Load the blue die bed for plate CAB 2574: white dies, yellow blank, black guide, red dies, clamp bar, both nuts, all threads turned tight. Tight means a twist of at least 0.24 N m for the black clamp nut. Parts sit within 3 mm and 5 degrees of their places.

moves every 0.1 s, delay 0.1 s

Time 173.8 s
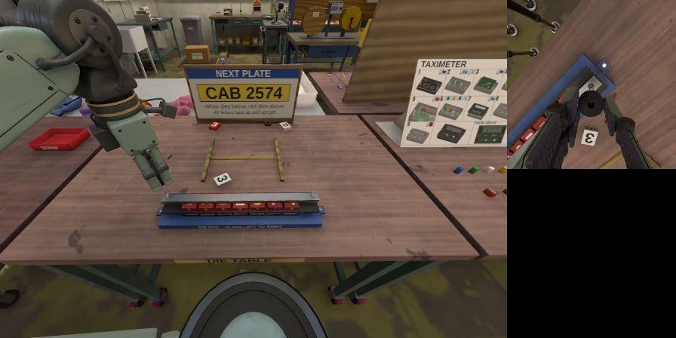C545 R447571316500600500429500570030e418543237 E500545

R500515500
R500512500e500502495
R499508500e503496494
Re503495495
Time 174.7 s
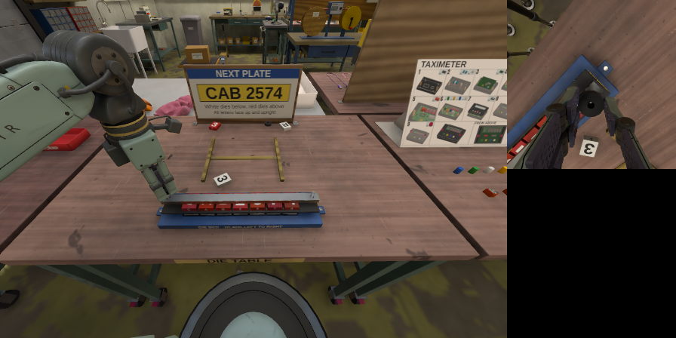C545 R447579316500600500429500570030e418543234 E500545

R500503500
R500504500
R500505500
R500505500
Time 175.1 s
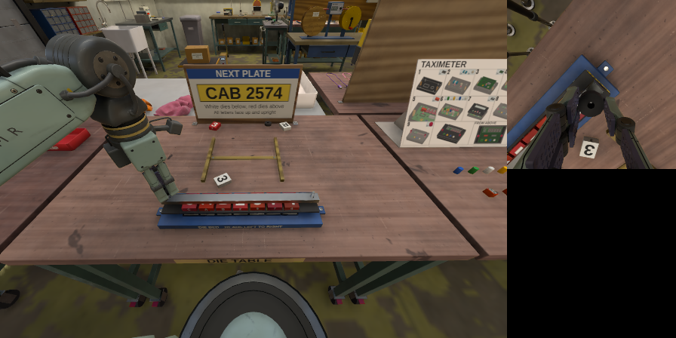C545 R447580316500600500429500570030e418543234 E500545

R500505500
R500505500
R500505500
R500504500
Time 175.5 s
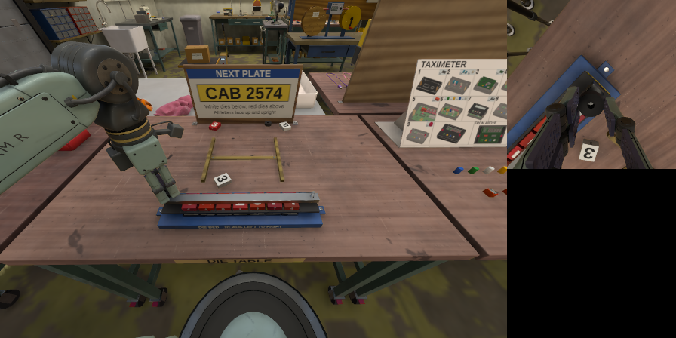C545 R447582316500600500429500570030e418544234 E500545

hold
hold
R501501500500524500500e497506501
R501501500500548500500e495510504
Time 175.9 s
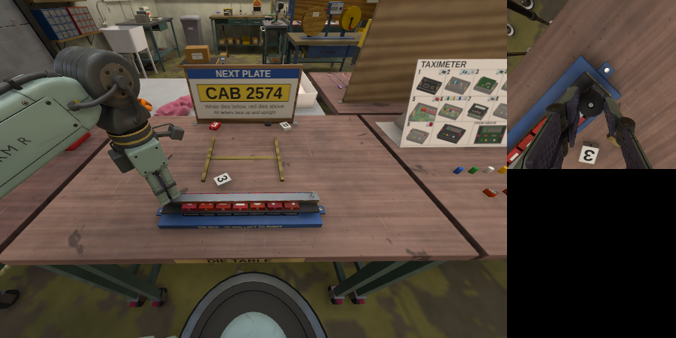C545 R447583316500600500429500570030e418545234 E500545

R501501500500561499500e494513506
R501501500500563499500e496509503
R501501500500563499500e498505501
R500501500500562500500e500500500
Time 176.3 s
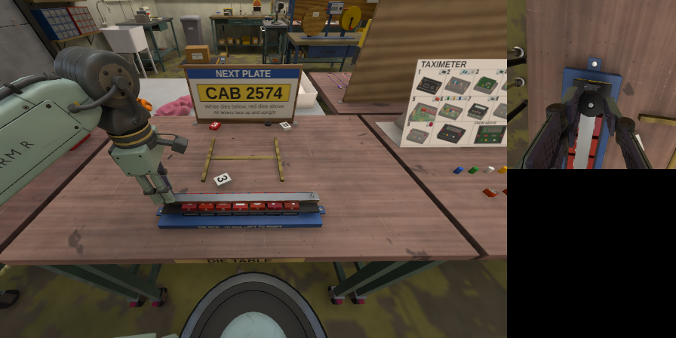C545 R447583316500600500496500600030e416548235 E500545

R500501500500562500500e501498498
R500501500500562500500e500501500
R500501500500563500500e499502500
R500501500500562500500e500500499
